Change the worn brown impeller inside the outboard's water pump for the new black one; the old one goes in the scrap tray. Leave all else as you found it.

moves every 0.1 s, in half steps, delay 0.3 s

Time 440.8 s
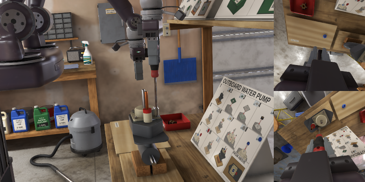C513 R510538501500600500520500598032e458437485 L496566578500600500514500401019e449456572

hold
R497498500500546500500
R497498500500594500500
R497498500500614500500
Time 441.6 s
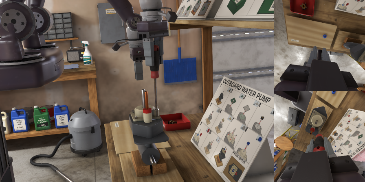C513 R510539501500600499575501566032e459438485 L496566578500600500514500401019e449456572

R496498502500616500500
R497498500500616500500
R497498500502616501500
R497498500503616500500
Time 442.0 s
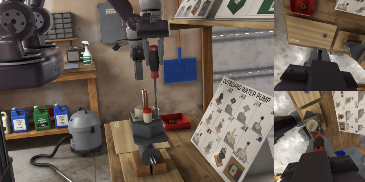C513 R510539501500600499599500486032e459438485 L496566578500600500514500401019e449456572

R496498502501616498500
R496498502501618498500
R499498502501616498500
R499498502503616500500
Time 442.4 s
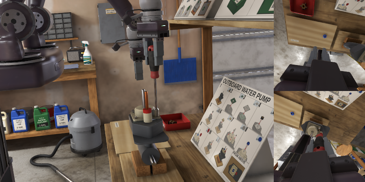C513 R510539501500600500555500417032e459438485 L496566578500600500514500401019e449456572

R499498502501618498500
R499498502501616498500
R497498500501614498500
R497498500501616498500
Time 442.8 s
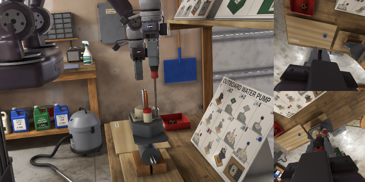C513 R510539501500600500473500404032e459438485 L496566578500600500514500401019e449456572

R497498500501618498500
R497498500501616498500
R497498500501616498500
R497498500500618500500
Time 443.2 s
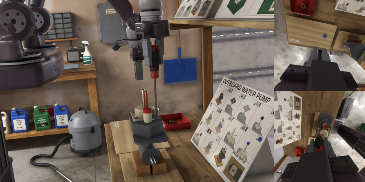C513 R510539501500600500410500457032e458438485 L496566578500600500514500401019e449456572

R497498500500618500500
R497498500498618499500
R497498500498610499500
R497498500500570500500
